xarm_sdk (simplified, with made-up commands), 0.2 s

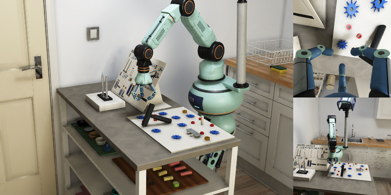R 506 119 975, -1 0 -100, 34 94 -1, 47, tips 0 -32 132, 27 16 133, -27 16 133. Base. Camera 1498 1942 1717, -46 -82 -33, -88 48 1
arm.set_servo_cartesian([505.6, 119.3, 974.6, -179.6, -0.3, 160.4])
arm.set_gripper_position(282)
arm.move_thumb(0.0, -31.6, 132.5)
arm.move_index(27.3, 15.7, 132.8)
arm.move_middle(-27.4, 15.7, 132.9)
base.move(0.0, 0.0, 0.0)

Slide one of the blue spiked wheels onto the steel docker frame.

arm.set_servo_cartesian([512.0, 122.6, 941.6, -179.7, 0.0, 160.3])
arm.set_gripper_position(279)
arm.move_thumb(0.0, -31.5, 132.5)
arm.move_index(27.0, 15.6, 133.0)
arm.move_middle(-27.0, 15.6, 133.0)
